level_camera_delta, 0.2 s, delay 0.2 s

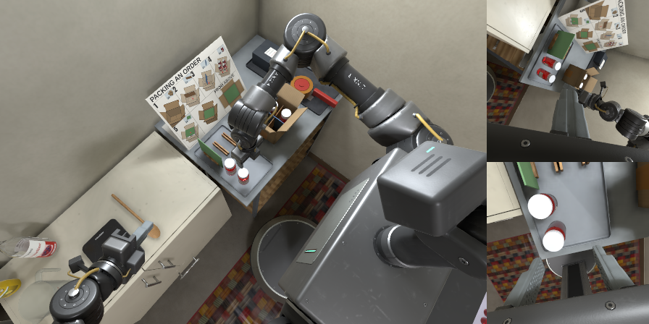R -5 834 334, 0 100 0, 66 0 75, 65. L -254 619 66, 23 64 73, 19 -77 61, 0. Base. Camera 1036, -2 93 36, 100 2 0

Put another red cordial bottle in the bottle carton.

R481545474500500500500 L500500501 B500500500
